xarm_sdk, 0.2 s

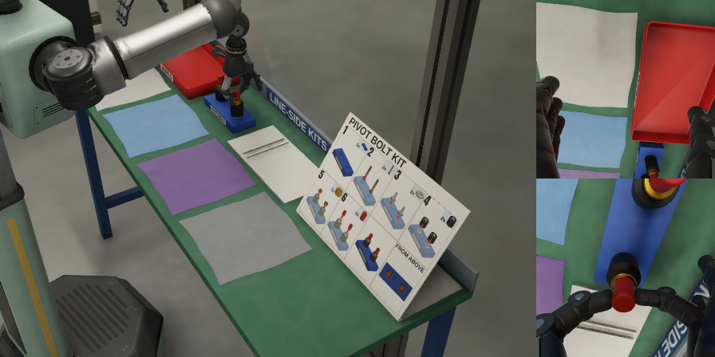R 621 -122 100, 0 1 -100, 99 16 0, 16, tips 0 -19 128, 23 79 144, 0 14 130, -23 79 144. L 597 302 221, -1 0 -100, 98 -20 -1, 126, tips 0 76 145, 23 -74 147, 0 -74 147, -23 -74 147. Base. Camera -493 -1448 1224, 52 56 -64, 73 -68 0
right.set_servo_cartesian([621.4, -122.3, 100.0, 179.9, -0.5, 99.4])
right.set_gripper_position(108)
right.move_thumb(0.0, -19.4, 128.4)
right.move_index(23.0, 78.9, 144.3)
right.move_middle(0.0, 14.2, 129.9)
right.move_ring(-23.0, 78.7, 144.4)
left.set_servo_cartesian([597.2, 302.2, 220.5, -179.6, 0.2, 78.4])
left.set_gripper_position(850)
left.move_thumb(0.0, 75.7, 144.9)
left.move_index(23.0, -74.0, 146.6)
left.move_middle(0.0, -74.0, 146.6)
left.move_ring(-23.0, -74.0, 146.6)
base.move(0.0, 0.0, 0.0)

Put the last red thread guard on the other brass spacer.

right.set_servo_cartesian([621.4, -122.3, 99.8, 179.9, -0.5, 99.4])
right.set_gripper_position(155)
right.move_thumb(0.0, -27.9, 138.4)
right.move_index(23.0, 76.5, 145.2)
right.move_middle(0.0, 22.2, 139.4)
right.move_ring(-23.0, 76.7, 145.4)
left.set_servo_cartesian([597.3, 302.3, 220.5, -179.6, 0.2, 78.4])
